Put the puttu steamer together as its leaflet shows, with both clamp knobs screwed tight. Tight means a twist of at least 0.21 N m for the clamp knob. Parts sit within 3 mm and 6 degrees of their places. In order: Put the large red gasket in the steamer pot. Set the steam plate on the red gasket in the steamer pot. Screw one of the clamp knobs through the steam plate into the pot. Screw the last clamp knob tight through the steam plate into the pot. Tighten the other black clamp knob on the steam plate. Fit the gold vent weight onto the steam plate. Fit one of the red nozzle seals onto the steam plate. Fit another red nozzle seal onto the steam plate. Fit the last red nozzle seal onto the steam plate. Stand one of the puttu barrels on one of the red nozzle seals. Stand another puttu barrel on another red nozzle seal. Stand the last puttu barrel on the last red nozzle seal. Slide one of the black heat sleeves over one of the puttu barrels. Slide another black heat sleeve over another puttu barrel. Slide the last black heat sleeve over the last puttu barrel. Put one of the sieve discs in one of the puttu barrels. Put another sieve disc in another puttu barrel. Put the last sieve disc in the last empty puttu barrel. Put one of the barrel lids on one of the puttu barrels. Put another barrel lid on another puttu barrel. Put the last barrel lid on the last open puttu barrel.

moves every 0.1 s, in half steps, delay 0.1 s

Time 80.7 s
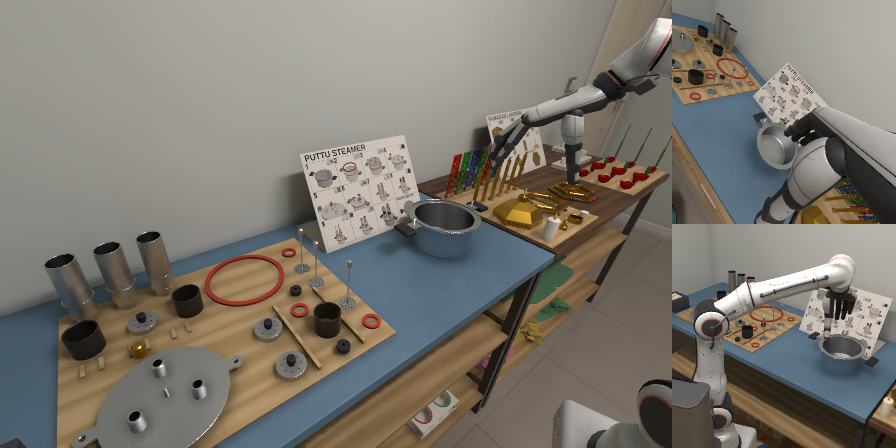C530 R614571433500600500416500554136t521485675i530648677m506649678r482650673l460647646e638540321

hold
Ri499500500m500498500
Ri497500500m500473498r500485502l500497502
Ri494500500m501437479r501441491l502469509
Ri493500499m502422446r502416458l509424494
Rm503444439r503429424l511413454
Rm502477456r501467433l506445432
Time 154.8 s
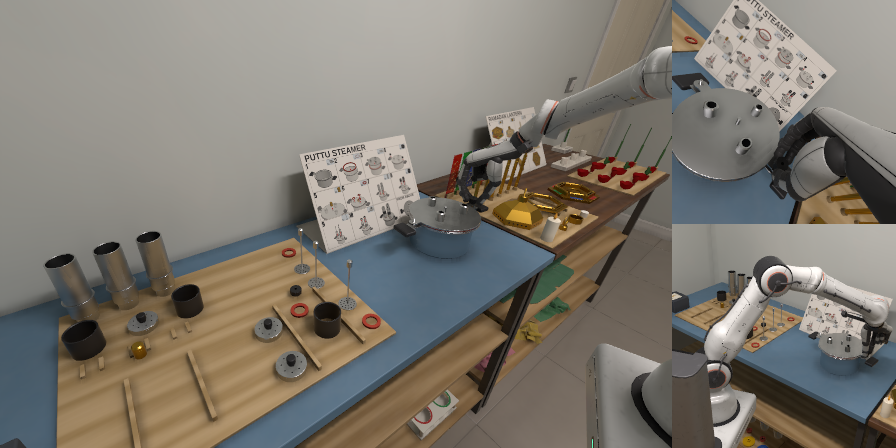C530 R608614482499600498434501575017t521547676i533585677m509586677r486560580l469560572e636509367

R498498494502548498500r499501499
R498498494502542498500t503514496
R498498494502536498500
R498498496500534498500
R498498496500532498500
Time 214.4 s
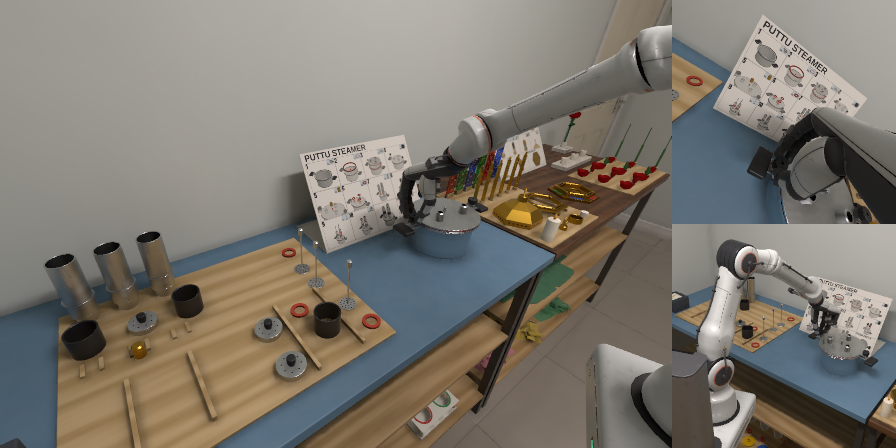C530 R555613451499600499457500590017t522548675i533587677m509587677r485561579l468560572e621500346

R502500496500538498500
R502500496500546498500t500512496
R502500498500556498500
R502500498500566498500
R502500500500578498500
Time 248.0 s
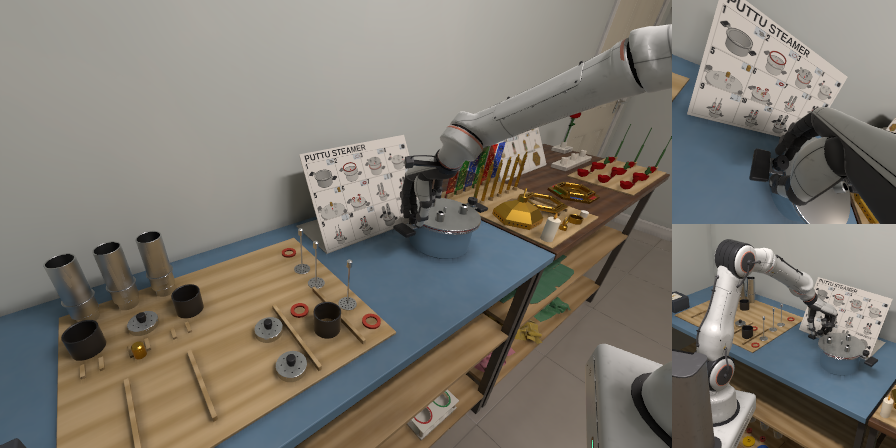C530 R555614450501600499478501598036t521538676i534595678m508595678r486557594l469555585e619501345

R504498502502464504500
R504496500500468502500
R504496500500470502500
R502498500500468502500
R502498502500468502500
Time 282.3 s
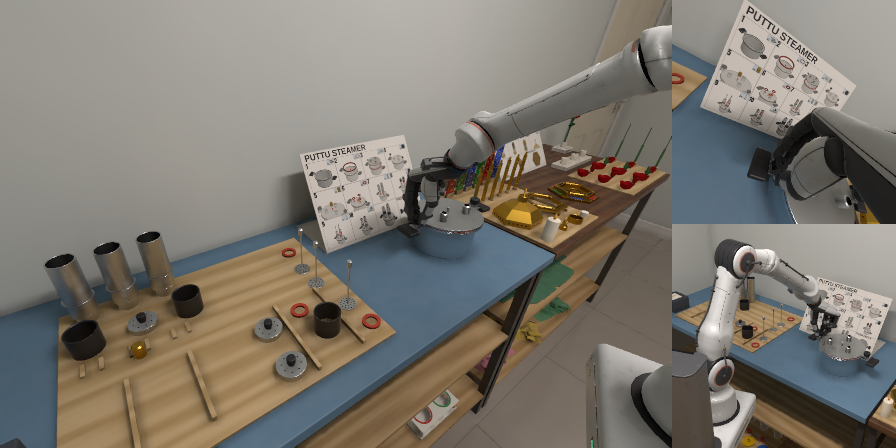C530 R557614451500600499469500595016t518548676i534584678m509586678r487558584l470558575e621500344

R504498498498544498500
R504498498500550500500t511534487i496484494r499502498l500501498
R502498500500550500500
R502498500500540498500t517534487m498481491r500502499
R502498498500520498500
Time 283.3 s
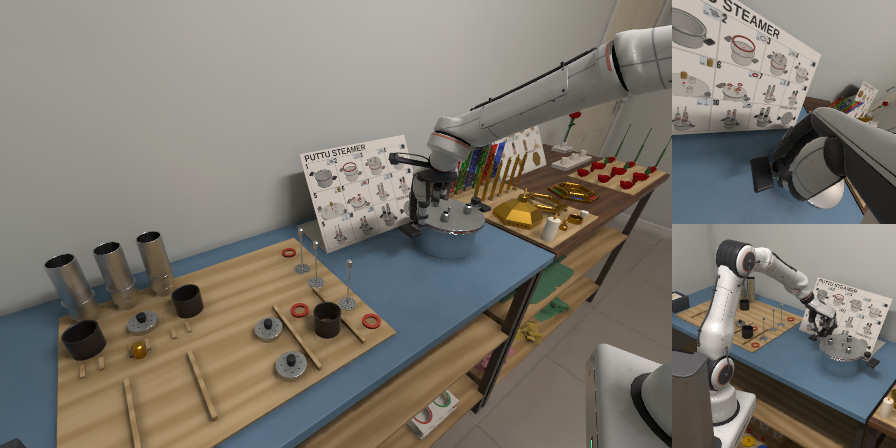C530 R557614451500600500514500599013t513549675i534580677m507587678r486561580l469559572e615502346

Rt499499500i500501500m500501500
Rt499499500i500501500m500501500
Rt500499500i499502500m500502500
Rt500498500i499503500m500502500
Rt504492500i500511500m500508499r500499502l500499502
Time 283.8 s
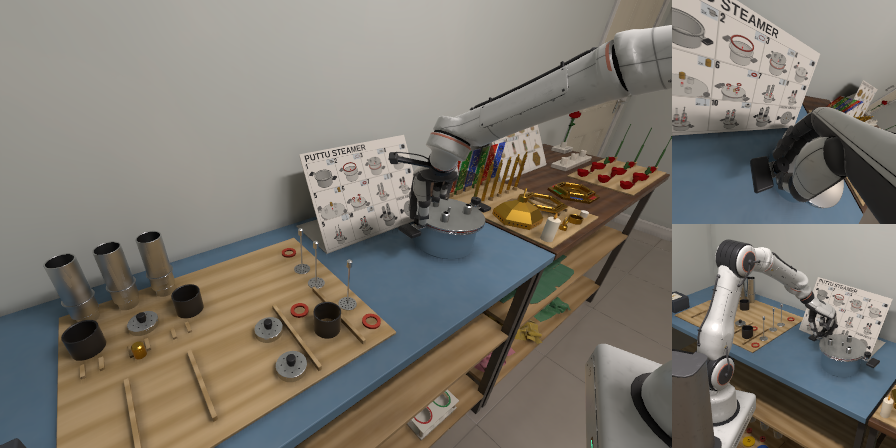C530 R557614451500600500515500599019t511546675i534583678m507589678r486560580l469559573e615502346

R502498498t508490501i500513500m501507500r500498509l501497508
Rt508493501i500512500m501504500l500499506
Rt506498501i499504500r500499504l500499503
Rr500500503l500500502
Ri500498500r500500503l500500502
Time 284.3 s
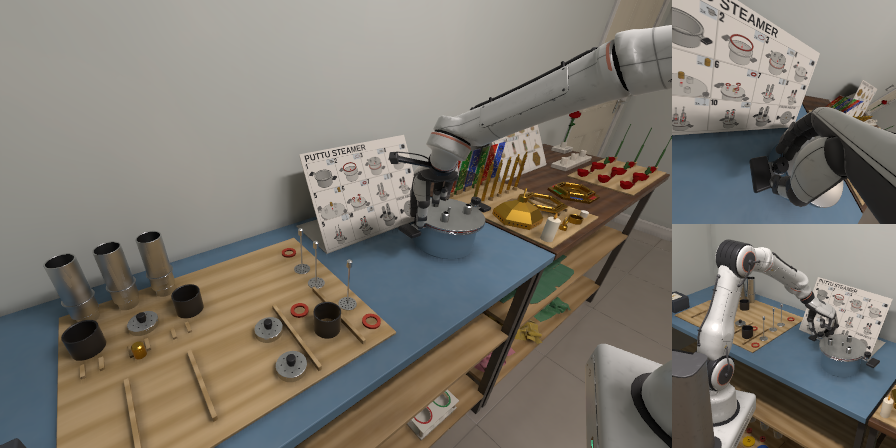C530 R557614451500600500516500599038t520537676i534597678m508596678r486558588l469557579e615502346

Rt501500500l501500502
Rr500500503l501500502
Rl500500502
R504498498500488500500r500499502l500500502
R510500496498462500500l500499502
R512500496498448502500
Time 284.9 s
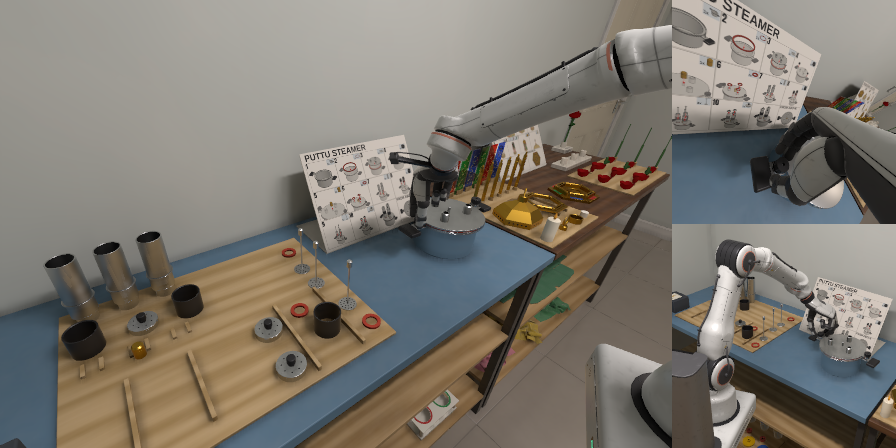C530 R557614451500600500512500599037t521538676i534595678m508596678r486558593l469557583e616501345

R508498498500450502500l501499501
R504498500502456502500m501501500
R502498500500462502500
R502498500500466502500
R502498500500468502500
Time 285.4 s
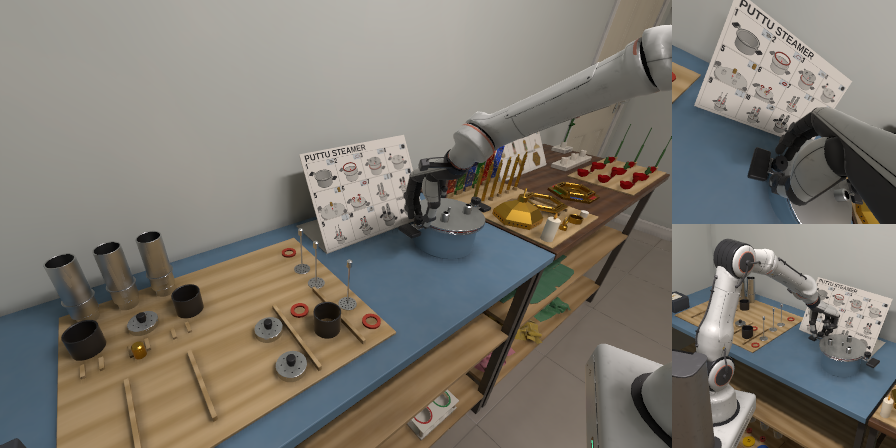C530 R559614450501600499468501595036t521538676i534595678m509595678r486557593l470556584e622500344

R504498500500470502500
R502498500500470502500i500501500
R502498500500478502500t500504500i500496500m500495500
R500498500500490502500
Rt500504500
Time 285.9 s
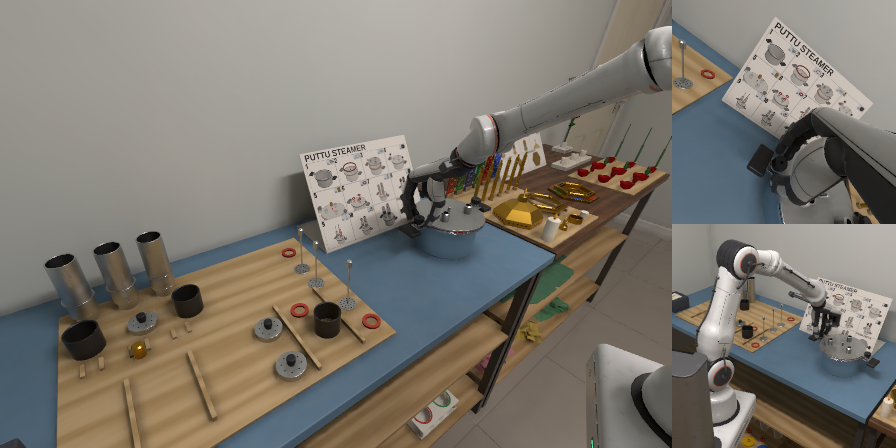C530 R559614451501600500444501583035t521538676i534595678m509595678r486557593l470556584e623500346

Rt500504500i500496500m500495500
R502498498i500496500
Rt500503500i500496500m500495500
Rt500504500i500496500m499500500
Ri500501500
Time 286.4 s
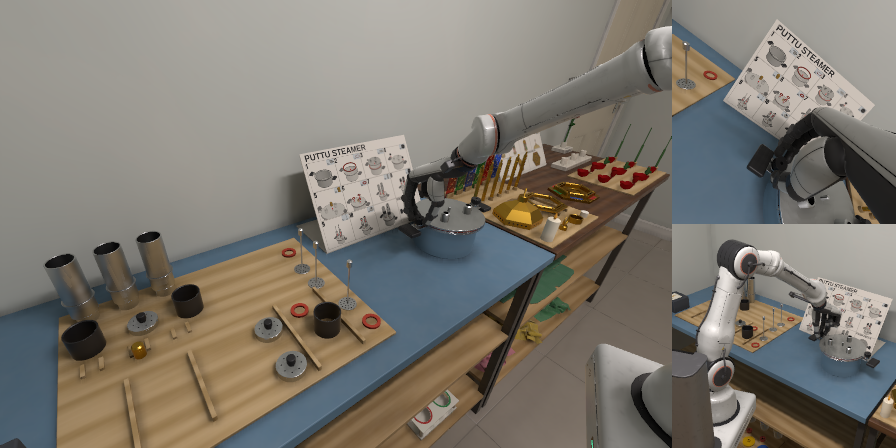C530 R559614451500600500443500582022t521544676i534588678m509588678r486557593l470556584e623500346

Rt501506498i499497499m499496498
Rt502518494i498491497m500489496r500501497l500501497
Rt502519494i498489497r500500496l501501496
Rt502521493i498488496m500488495r500500496
R502498498500508500500t502523492i498488496m499488495r499500496l501501497
R502498498500518500500t503525492i498487496m499487495r499500496l500501497
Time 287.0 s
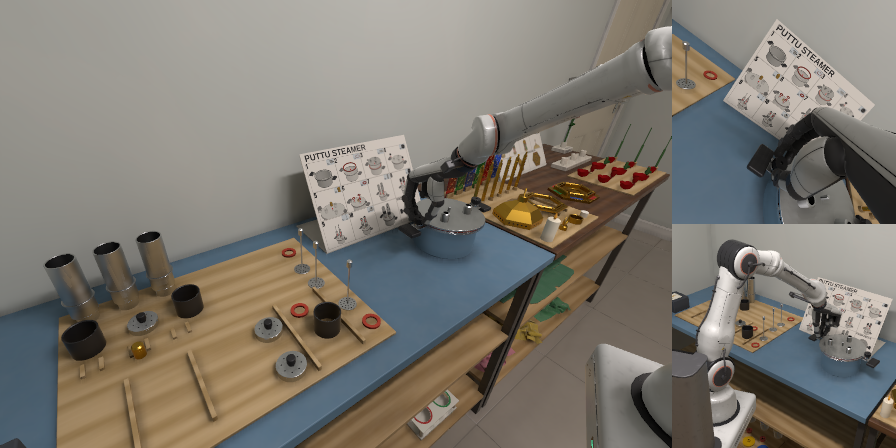C530 R559614451500600500444500583018t521547676i533587677m509586677r486557589l470557580e623500346

R502498498500524500500r500500496l500501497
R502498498500526500500t504526491m499486494r500501496l500501497
R502498498500528500500i498487496r500501496l500501497
R502498498500532500500r500501496l500501497
R502498498500536498500r500501497l500501497
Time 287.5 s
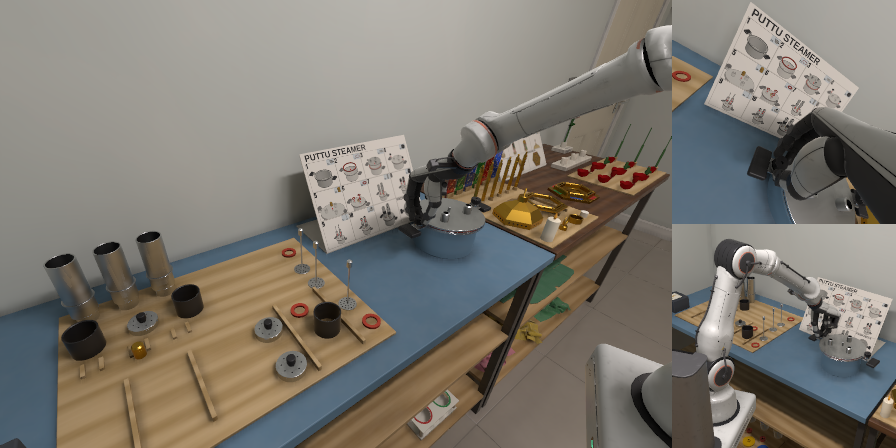C530 R559614450499600499465500594016t519548676i534586678m508585677r486558583l469558575e622500344

R502498498500542498500t507522492i497489496m500488495r500501497l500501497
R502498498500546498500
R502496498500550498500t509522493r499502499
R504496500500540498500t511525491i497489496m500485494r499502499
R504496500500520500500t513528490i496488496m500483493r499502499
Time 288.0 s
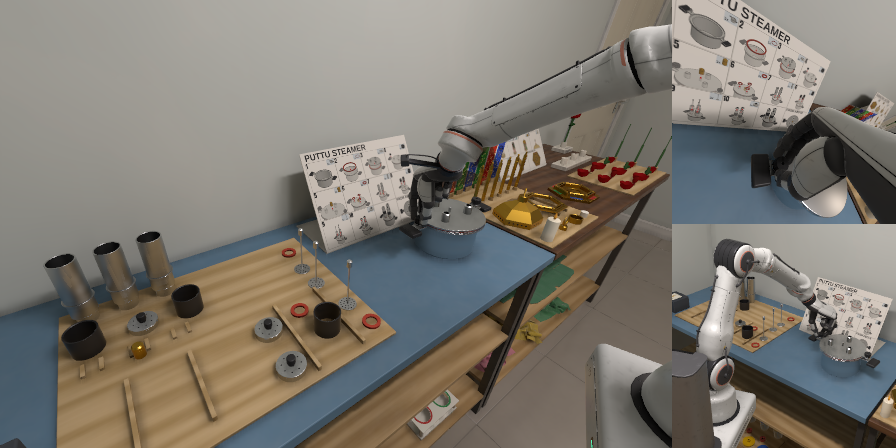C530 R558614450499600500504500600015t515549675i534583677m508587678r486560580l469560572e618500344

R504496500500506500500t514532488i496486495m500481492
Rt515532487m499481491
hold
Rt515530489i497487495
Rt508515496i498494498m500491497
Rt500499500i499500500m501500500
Rt500499500i500501500m501501500
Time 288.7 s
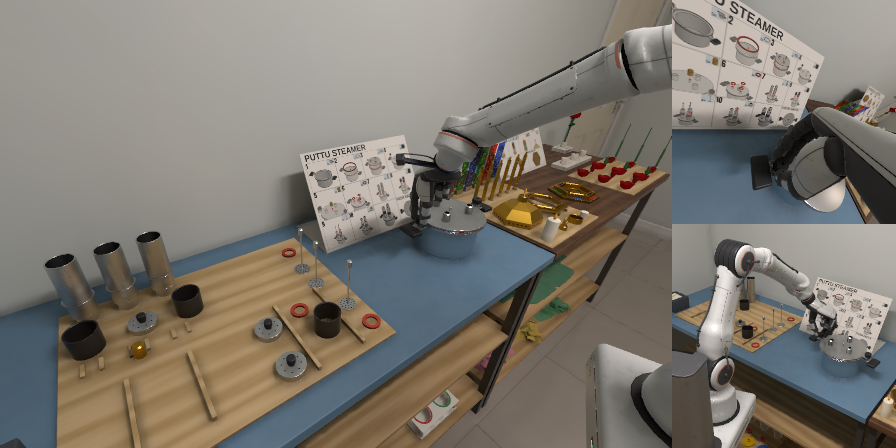C530 R559614450500600500508500600015t514549675i535583677m508587678r485561579l469560572e617501345

Rt500498500i500502500m501501500
Rt501499500i500502500m500502500
Rt501497500i500503500m500503500
Rt504491500i499508500m500508499r500499502l500499502
Rt505491501i499510500m500505499r500497509l501497508
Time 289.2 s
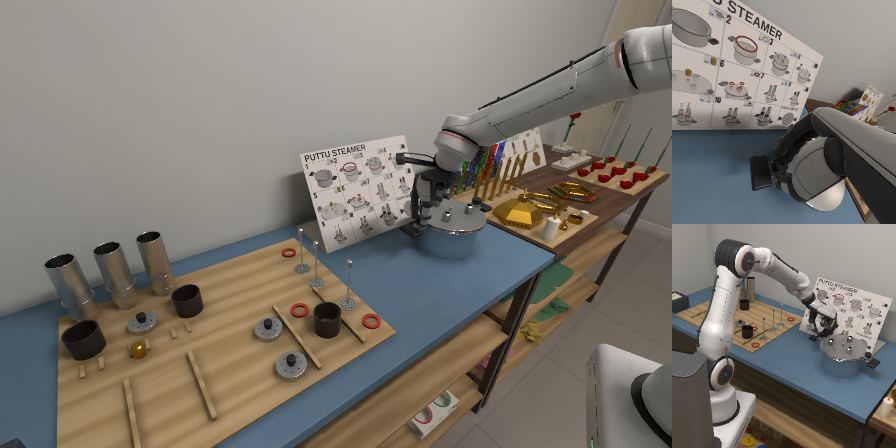C530 R559614451500600500509500600023t515545675i535588677m509591678r485561579l469560572e617501345

Rt505494501i499507500m500503500r500498507l501498505
Ri500502500l501498508
Rt502500500r500498505l501499506
hold
Rr500498504
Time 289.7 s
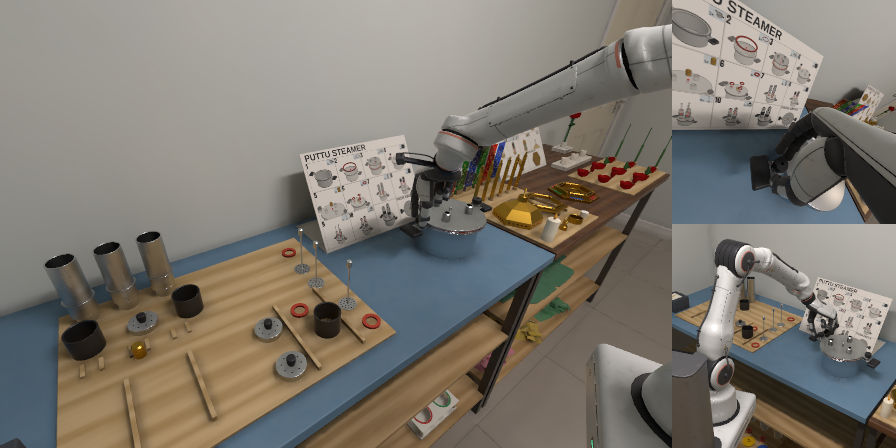C530 R559614450500600500509500600036t520538676i534595677m509595678r486557589l469556583e617501345

Rt501500501i500500501r500500503l501500501
Rr500501502
R504500498500484500500r500501502
R506500498498460500500
R508498498498450500500
R506498500500454502500
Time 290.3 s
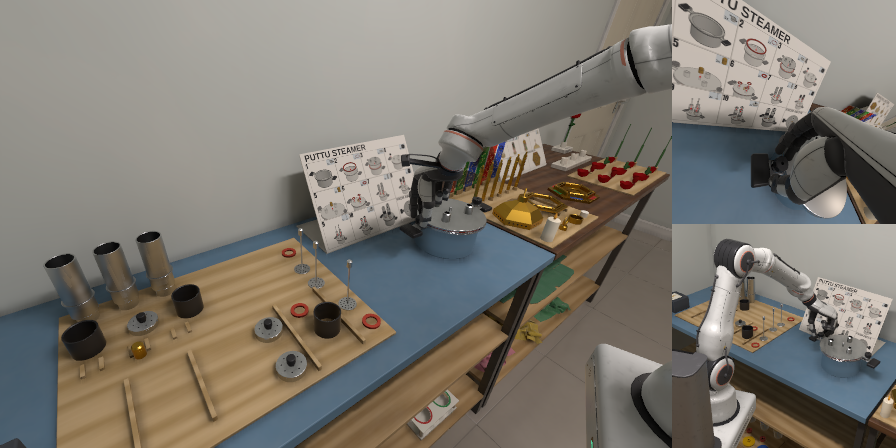C530 R559614450500600499495501600036t521538677i534596678m509595678r486557593l470556584e619500344

R502500500502458502500
R502500500502464502500
R502498500500468502500
R502498500500470502500m500501500
R502500500500470502500
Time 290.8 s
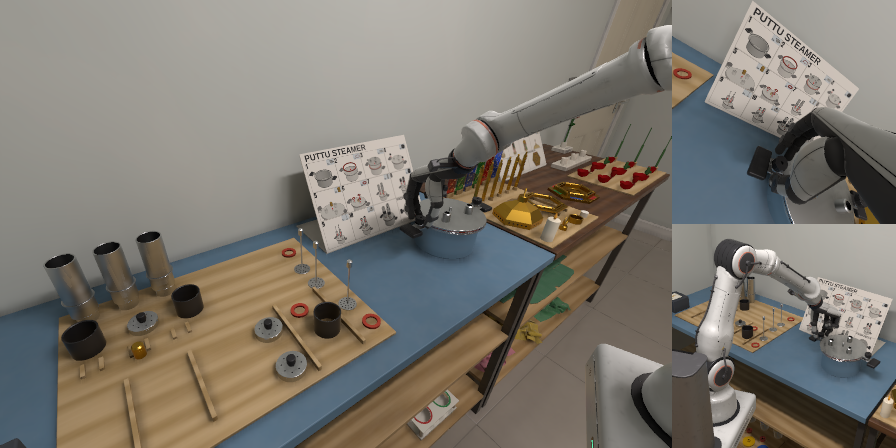C530 R560614450501600499458501591036t521538677i534595678m509595678r486557594l470556584e623500344

R502498500500474502500t500506500i500494500m500495500
Rm500495500
Rt500506500i500493500m500495500
Rt500506500i500493500m500495500
Rt500505500i500493500m500495500
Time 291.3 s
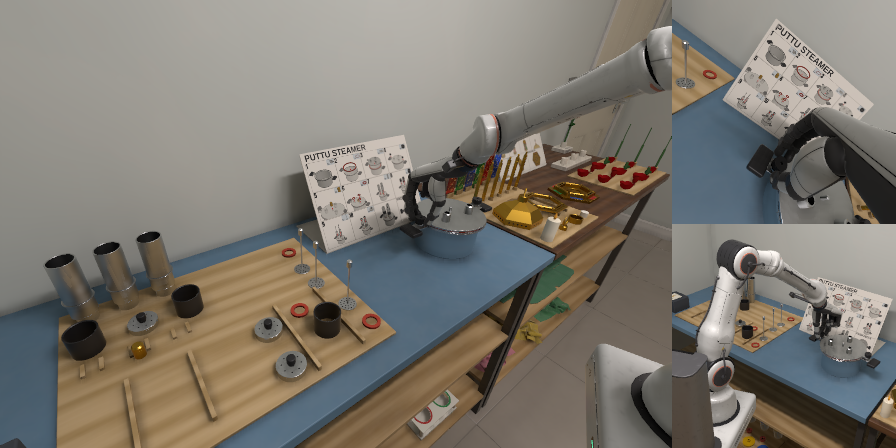C530 R560614451500600500443500582025t522543677i534590678m509590678r486557594l470556584e624500345

Rt500501499i499498499m500495500
Rt500505498i499495498m500498499
Rt501519494i498489496m499493496r500501498l500500498
Rt503532489i497482495m499487494r500500496l500500496
Rt504538485i496479493m499483492r500500496l501500496
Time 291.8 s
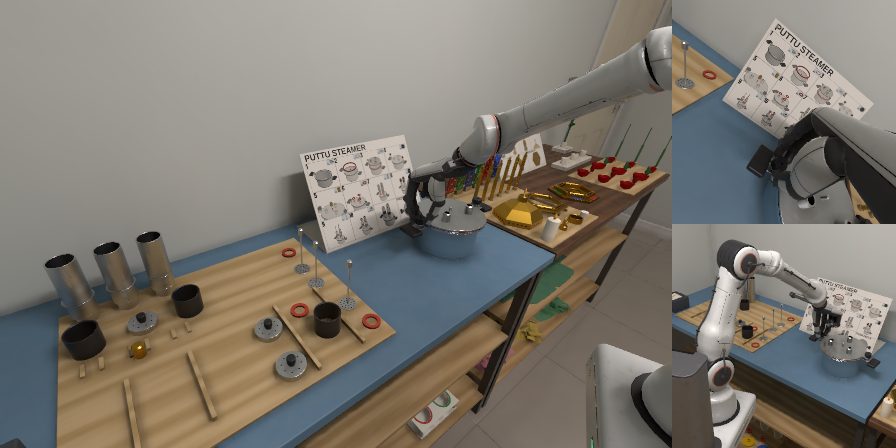C530 R560614451500600500443500582019t521546676i534586678m509586678r486557593l470556584e624500346

R502498498500504500500t504532488i497481494m499486494r500500496l501501496
R502498498500514500500t503526491i497484494m500489495r500500496l501501496
R502498498500522500500r500501496
R500498498500526500500t504530490i496483494m500487495r500501496l500501497
R502498496500528498500t505530489r500501496l500501497
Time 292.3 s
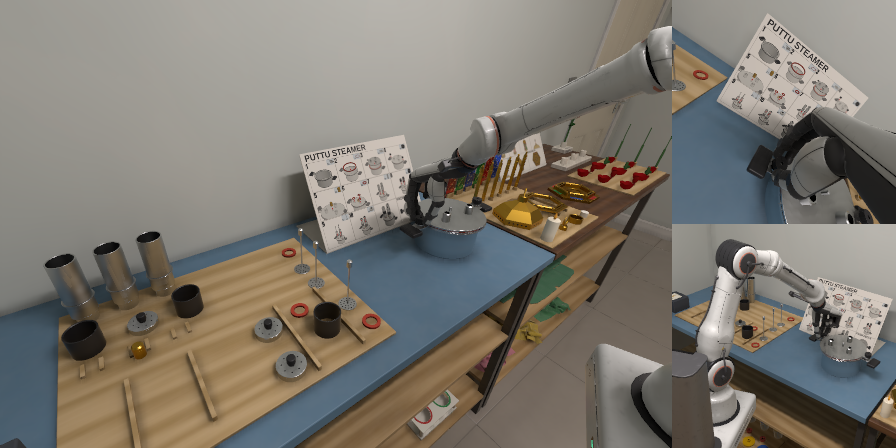C530 R560614451499600499451500587017t520547676i535585678m509586677r486557586l470557577e623500345

R502498496500530498500t506528491i497485495m499487495r500501496l500501497
R502498498500534498500t508531489i496483494m499484493r500501496l500501497
R502498498498540500500t510533488r499501497
R502498498498544500500t511535487i496482494m499482492r499502498l500501498
R504498498500548498500t512535486i496483493
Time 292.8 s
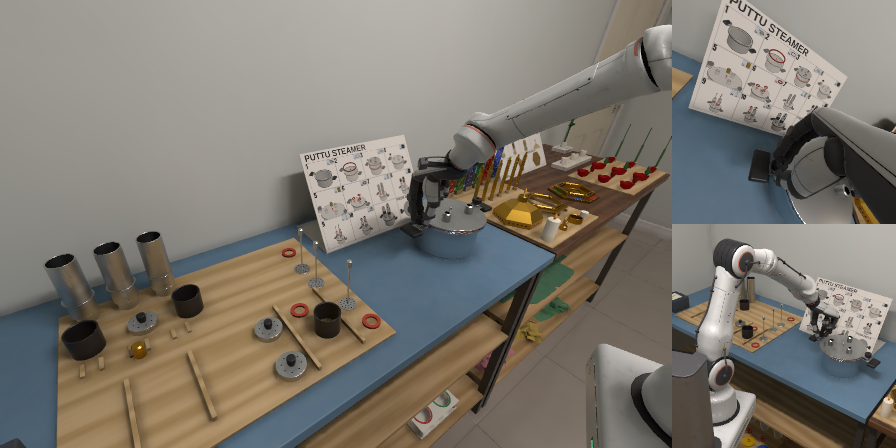C530 R559614450499600499480501598015t516549676i535583678m509587678r486558581l469559573e621500343

R504498500500544498500i496483493m498481491r500502499
R504496500500526498500t515535486r500502499
hold
Rt518535486
hold
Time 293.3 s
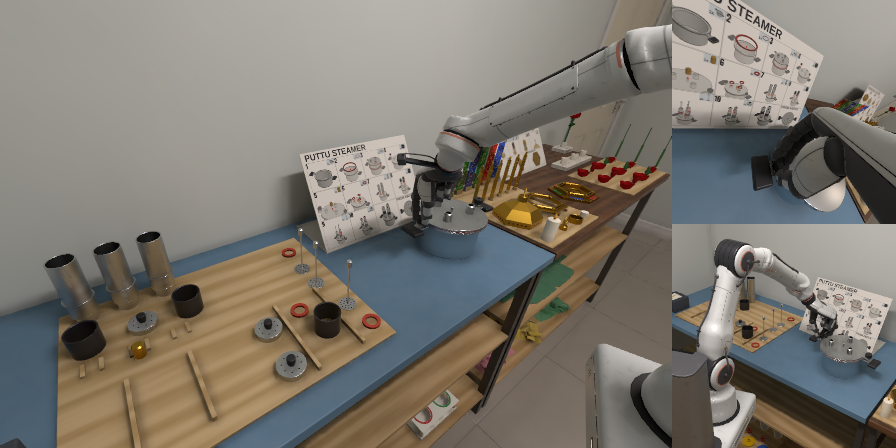C530 R559614450500600500509500600013t513550675i535581677m508587678r486561579l469559572e618501344

Rt512522493i497491497m500488495
Rt502504499i499498499m500498499
Rt500499500i500501500m500501500
Rt500498500i500501500m500501500
Rt501498500i500502500m500501500
Rt501498500i500502500m500502500
Rt503492500i500509499m500507499r500498503l501498503
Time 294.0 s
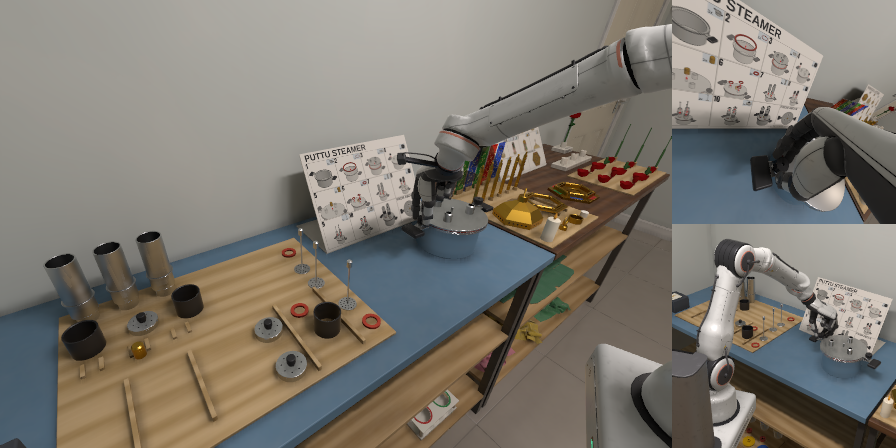C530 R560614450500600499509501600019t512547676i535584678m508590678r486561579l469559572e617501344

Rt506491501i500513500m501508500r500498505l500498504
Rt506493501i498513500m501505500r500495507l501497508
Rt505497501i499505501m501500501r500498508l500499506
Ri499499500m500498500r500500506l501499503
Rt502500500r500501505l501500502
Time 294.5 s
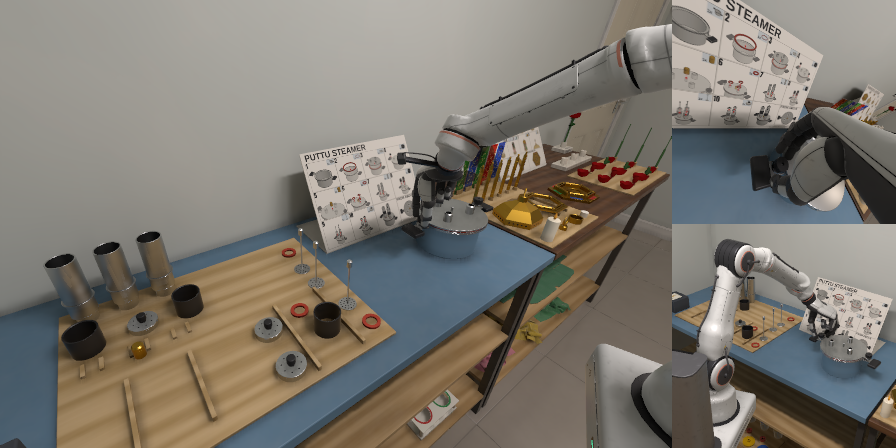C530 R560614450500600499509501600038t520538677i534597678m509596678r486557588l469556580e617501344

Rr500500503l501500502
Rr500500503
Rr500500503l500500503
R502498498500492500500
R506500498500470500500
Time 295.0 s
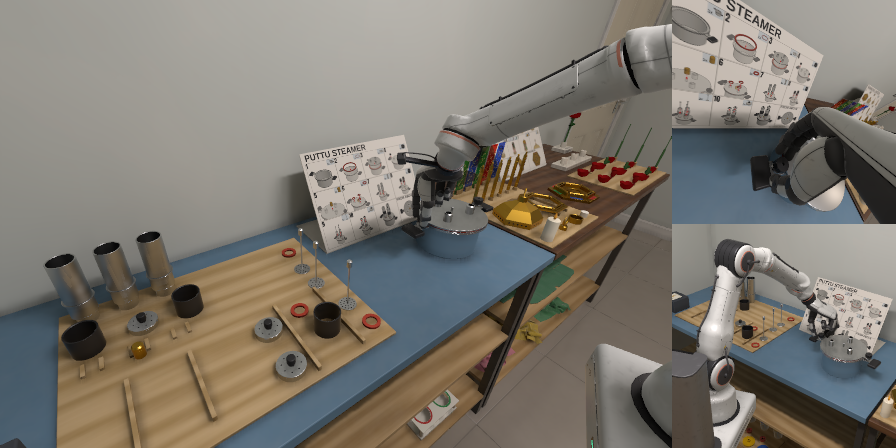C530 R560614450500600499508501600036t521538677i534595678m509595678r486557593l469556583e617501344

R510500498500454502500l501499501
R510498498500454502500
R506498500500456502500
R502498500502462502500
R502498500502466502500
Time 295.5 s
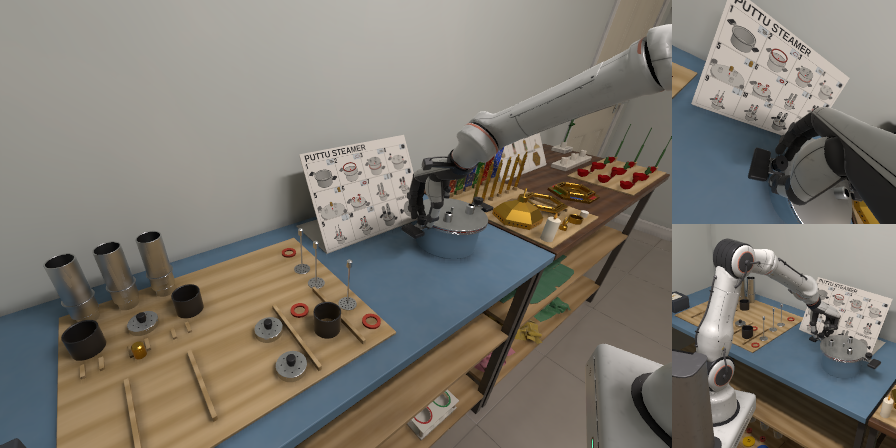C530 R561614450501600499470501595036t521538677i534595678m509595678r486557594l470555584e622499343

R502498500500468502500
R502498500500470502500i500501500
R502498500500478502500t500505500i500496500m500495500
hold
Rm500495500
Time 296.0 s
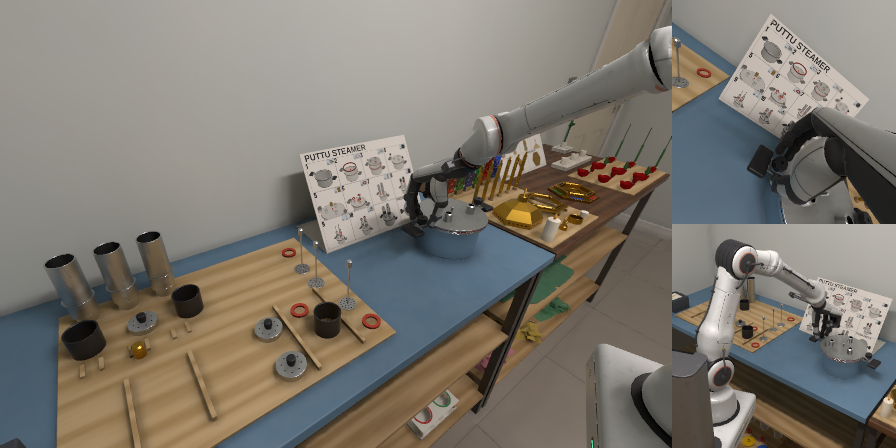C530 R561614450500600500446500584032t521540677i534594678m509592678r486557594l470555584e624499344

Rt500504500i500496500m500495500
R500498500500500500500t500504500i500496500m500495500
Rt500504500i500496500m500495500
Rt500499500i500496500m500501500
Ri500496501
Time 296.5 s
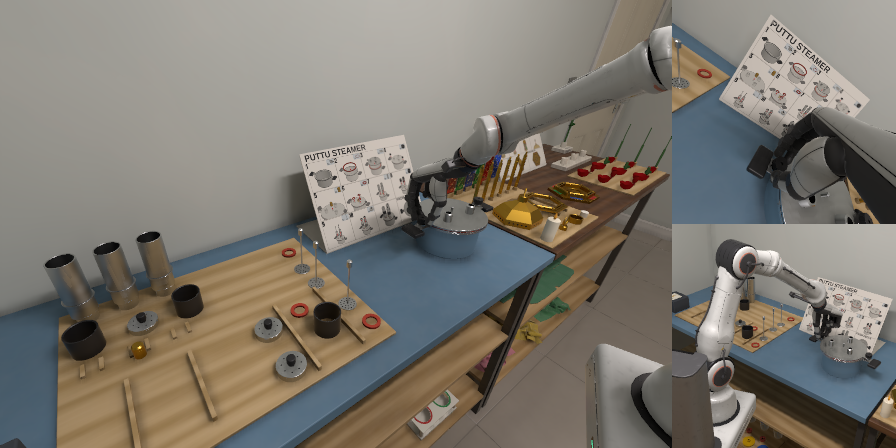C530 R561614451500600500447500584021t521545677i534588678m509587679r486557594l470555584e624500345

Rt500502499i500501500m500498499
Rt502517496i499494498m500490497r500500497l500501498
Rt503527492i498489496m500486495r500500496l501500496
R502498498t502523493i498490496m500488495r500500496l501501496
R502498498500506500500t502525491i498489496m499487494r500500496l501501496
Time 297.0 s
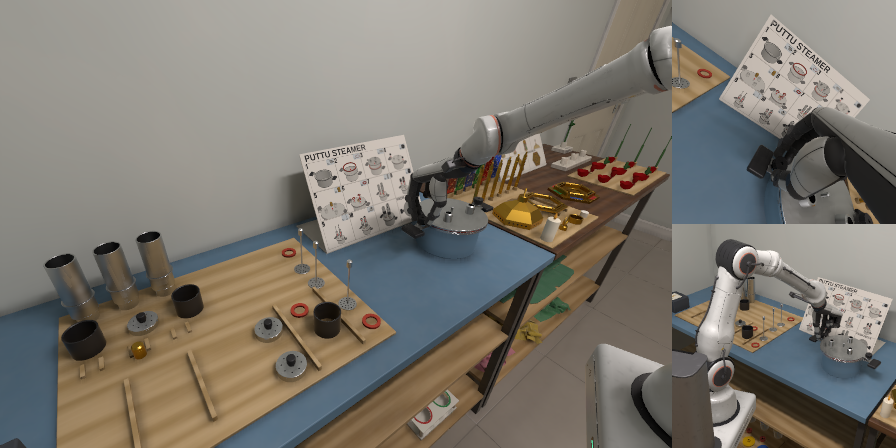C530 R561614451500600500446500584018t521547676i534586678m509586678r486557591l470556582e624500345

R502498498500518500500t502525491i498488496m499486494r500500496l501501496
R502498498500524500500t503526491r500500496
R502498498500526500500t503526491m499485494r499501496l500501497
R502498496500528500500t504527490m499484493r499501496l500501497
R502498496500532500500t505528490i497489496r499501496l500501497
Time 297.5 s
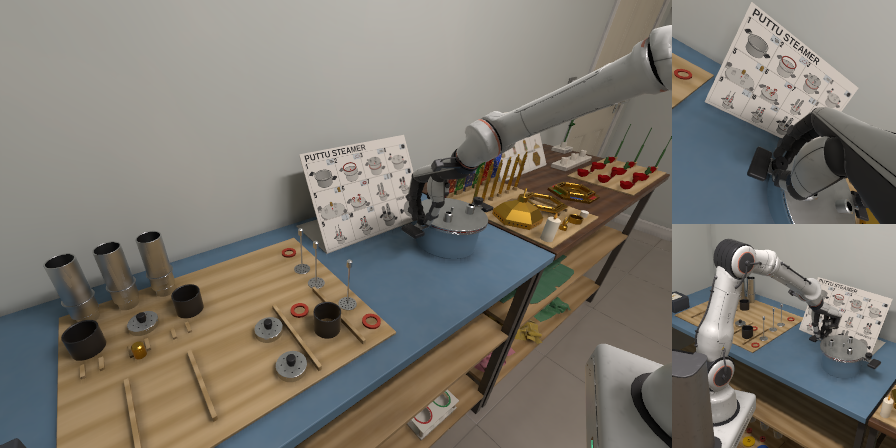C530 R560614450500600500463500593017t519547676i534585677m509587678r486557585l470557576e623499343

R502498498498536500500t507531488i497488495m499481491r500501496l500501497
R504498498498544498500t509534487i497487495m498479491
R504498498498548498500t510534487r500502498l500501498
R502496500500550498500t512534487m498480491l500501499
R502496500500538498500t514533487r499502499
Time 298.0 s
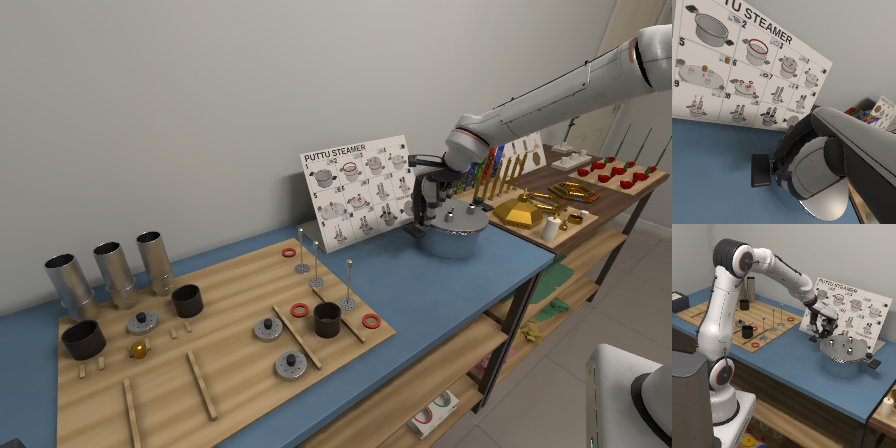C530 R561614450499600499500501600014t514549675i534583677m509587678r486559580l469559572e620500343

R502496498500518500500t517533487m499479491r499502499
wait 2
Rt517531489i497490496m500480491
Rt509515496i498495498m500490496
Rt499500500i500500499m500499500
Rt500499500i500501500m499501500
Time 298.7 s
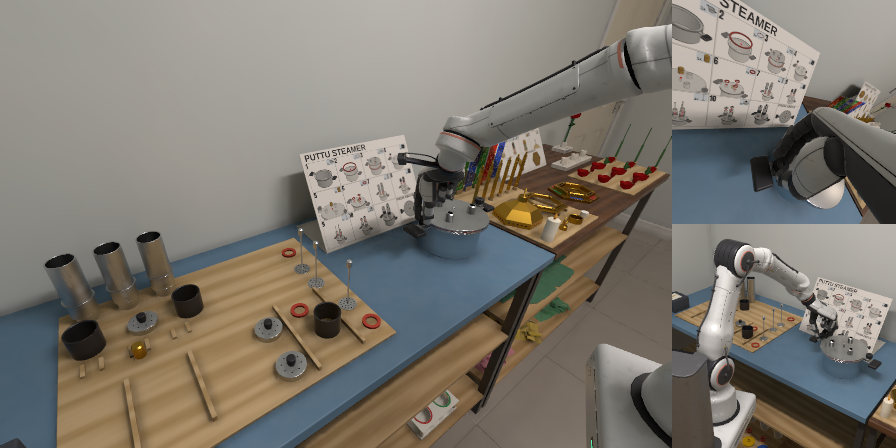C530 R561614450500600500512500599014t513550675i534582677m509587678r485561580l469560572e618501344

Rt500499500i500502500m500501500
Rt501499499i500502500m500502499
R502498498t501497500i500503500m500503500
Rt505490501i500510501m500508500r500500504l500499502
Rt507491501i500512501m500506500r500499506l501497508
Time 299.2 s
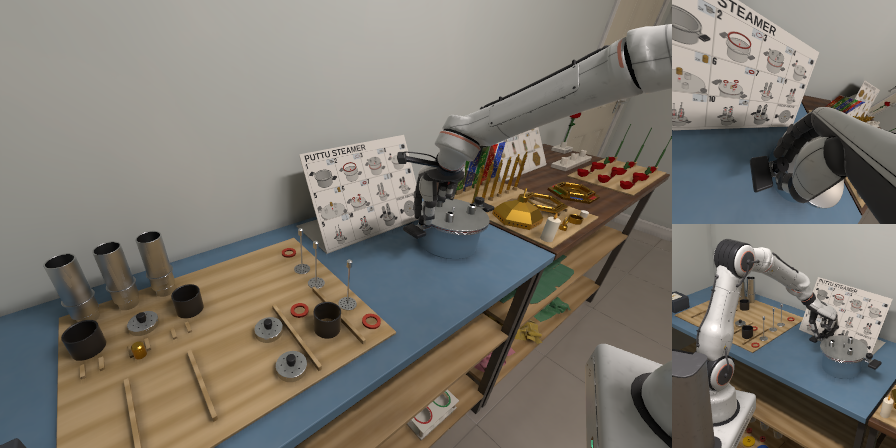C530 R561614450500600499513501599022t512546675i535586677m508591678r485561580l469560572e618501344

Rt507494501i499509501m501503500r501495507l500498505
Ri499502501r501497508l501498507
Rt503500501r500500505l501499506
Ri500498500r500501505
Rt501500500
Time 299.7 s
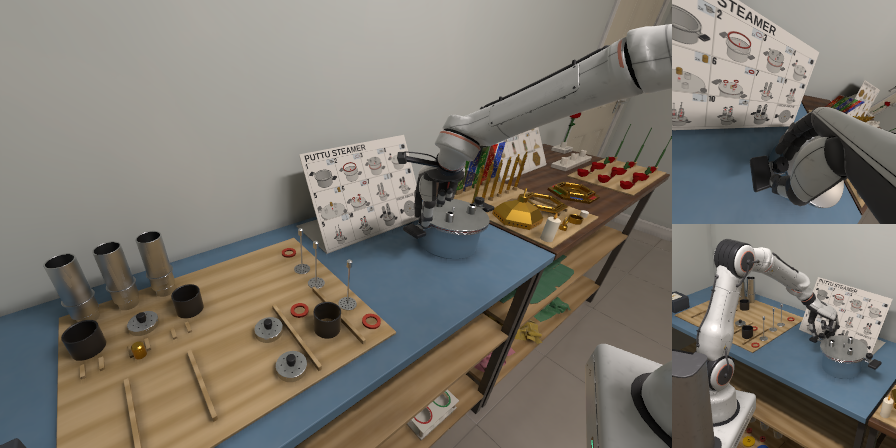C530 R561614450499600499513501599037t520538677i534596678m509596678r486558591l469556582e618501344

Rr500499502l501500501
Rr500499502
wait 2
R502480500
R504454500500496500500
R516442506500486500500
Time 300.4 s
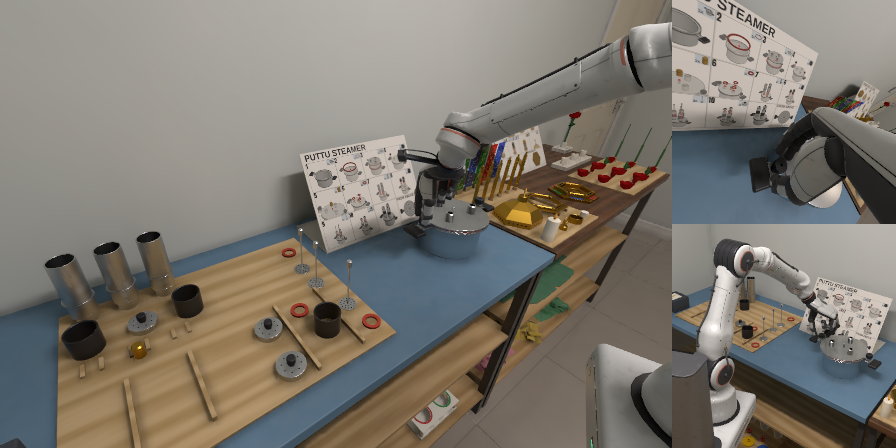C530 R561611450500600499513501599036t521538676i534595678m509596678r486557594l470556584e618500344

R532448518500474500500
R542464525500468500500
R542478523500470500500
R538486522500472502500
R534492520502474502500
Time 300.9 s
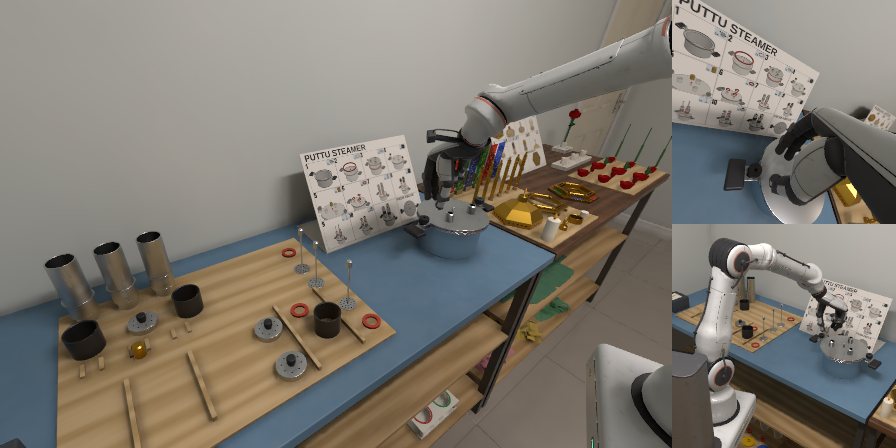C530 R569601455500600499488501599036t521538676i534595678m509596678r486557594l470556584e625498340

R530494518502476500500
R526496514500478500500
R524496514500478500500
R524498514502478502500
R524498514500478502500
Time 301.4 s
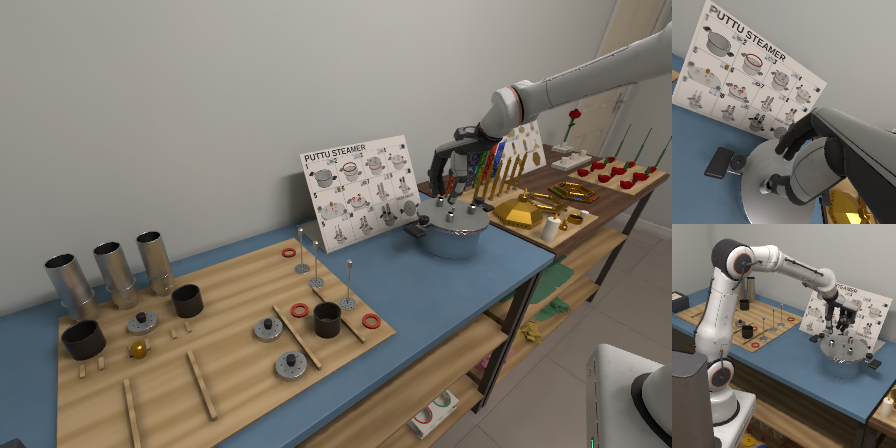C530 R577600460500600499465501594036t521538676i534595678m509596678r486557594l470556584e628498341

R526498512500478500500
R526498514500478500500
R526496514500476500500
R528496514500474500500
R528498516500472502500
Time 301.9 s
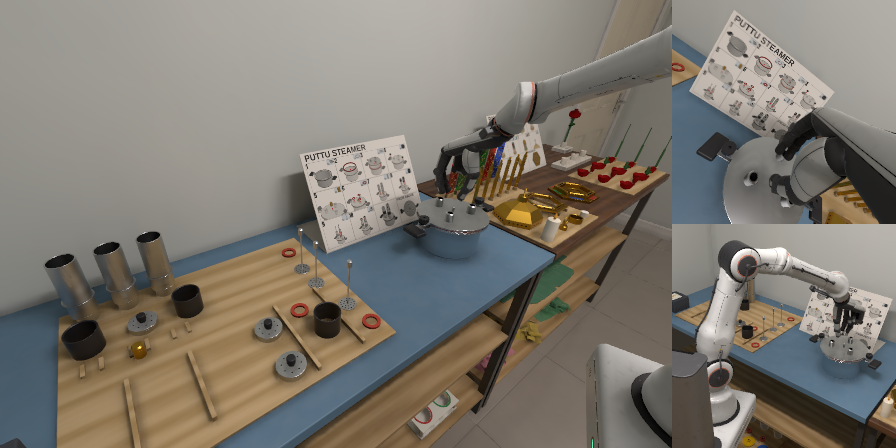C530 R584600464501600499445501584036t521538676i534595678m509596678r486557594l470556584e630499345

R530496518500468502500
R534496520500466500500
R536496520500466500500
R536498522500466502500
R534498522500466500500
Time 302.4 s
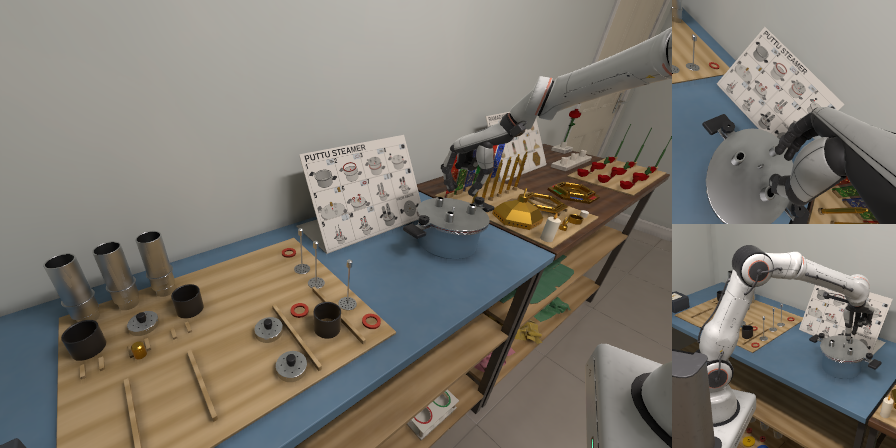C530 R592599470500600500422500563036t521538676i534595678m509596678r486557594l470556584e633502354

R536498522500466500500
R538498522498466500500
R540498522498466500500
R540500524498466500500
R542504525498468500500
